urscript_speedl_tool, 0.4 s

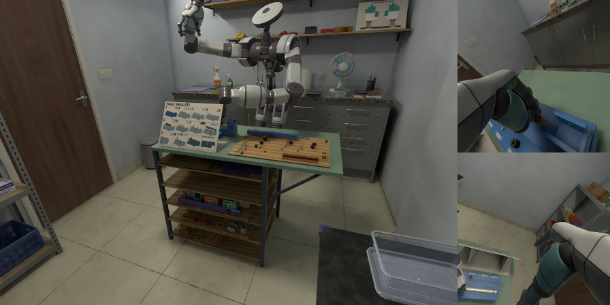R -244 -100 1716, 0 100 0, -63 0 -78, 119, tips 21 -14 152, 30 130 154, 6 130 155. L -74 478 1606, -2 99 12, 50 11 -86, 0, tips 16 -63 145, 32 -63 152, 9 -72 156. Base. Camera 1395, -2 41 91, 100 4 0

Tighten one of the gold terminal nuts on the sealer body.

speedl(in_tool([0.000, 0.000, 0.000, 0.00, 0.00, 0.00]), a=5) # right
rq_move(0) # right
set_thumb([0.000, 0.000, 0.000]) # right
set_index([0.000, 0.000, 0.000]) # right
set_middle([0.000, 0.000, 0.000]) # right
speedl(in_tool([0.000, 0.000, 0.000, 0.00, 0.00, 0.00]), a=5) # left
rq_move(205) # left
set_thumb([-0.006, 0.083, 0.020]) # left
set_index([0.007, -0.046, 0.010]) # left
set_middle([0.002, -0.052, 0.015]) # left
set_base([0.000, 0.000, 0.000])
